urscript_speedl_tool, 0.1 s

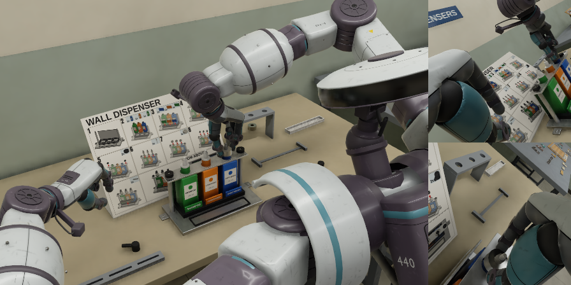R 23 702 1122, -1 100 -1, 74 1 68, 14, tips 22 34 153, 23 82 155, 9 55 79. L -272 657 854, 19 81 55, -27 58 -77, 4, tips 21 -41 153, 24 -76 155, 8 -54 93. Base. Camera 1671, -1 52 85, 100 2 0

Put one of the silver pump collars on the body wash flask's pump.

speedl(in_tool([0.000, 0.001, -0.004, 0.00, 0.00, 0.00]), a=5) # right
rq_move(254) # right
set_thumb([0.011, -0.019, 0.007]) # right
set_index([-0.004, 0.027, 0.011]) # right
set_middle([0.000, 0.000, 0.000]) # right
speedl(in_tool([0.000, 0.000, 0.000, 0.00, 0.00, 0.00]), a=5) # left
rq_move(246) # left
set_thumb([0.000, 0.000, 0.000]) # left
set_index([0.000, 0.000, 0.000]) # left
set_middle([0.000, 0.000, 0.000]) # left
set_base([0.000, 0.000, 0.00])
